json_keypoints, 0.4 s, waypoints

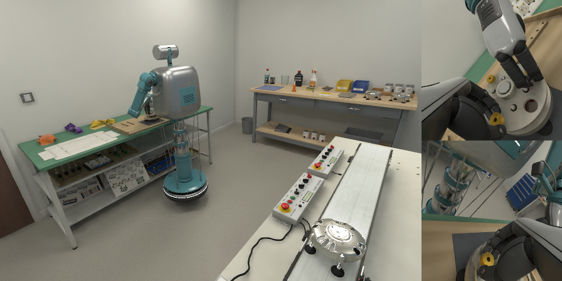R 400 -47 105, 1 -1 -100, -65 76 -1, 18, tips 14 29 124, 24 63 125, 6 62 125. L 401 64 105, 0 0 -100, -97 24 0, 18, tips 16 -28 124, 24 -61 126, 7 -61 125. Base. Camera -1534 1245 739, 62 -67 -41, -75 -66 -4
{"right": {"points": [398.9, -46.4, 225.0, 412.1, -61.5, 105.1, 387.4, -32.7, 104.8], "thumb": [14.0, 29.5, 124.1], "index": [23.9, 62.6, 125.2], "middle": [6.5, 62.2, 124.8]}, "left": {"points": [400.7, 63.1, 225.5, 382.1, 68.2, 105.5, 419.0, 58.9, 105.4], "thumb": [16.2, -28.4, 123.9], "index": [24.0, -61.3, 125.5], "middle": [6.7, -61.4, 124.9]}, "base": [0.0, 0.0, 0.000]}

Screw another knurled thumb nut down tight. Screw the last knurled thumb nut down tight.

{"right": {"points": [399.3, -46.9, 224.7, 396.5, -58.0, 104.7, 401.3, -35.4, 104.7], "thumb": [16.4, 40.1, 121.4], "index": [22.7, 57.0, 123.7], "middle": [6.4, 56.3, 122.9]}, "left": {"points": [400.5, 63.3, 225.3, 395.2, 74.7, 105.4, 404.2, 53.8, 105.2], "thumb": [15.8, -39.0, 121.3], "index": [23.1, -54.1, 123.4], "middle": [6.5, -57.3, 123.7]}}
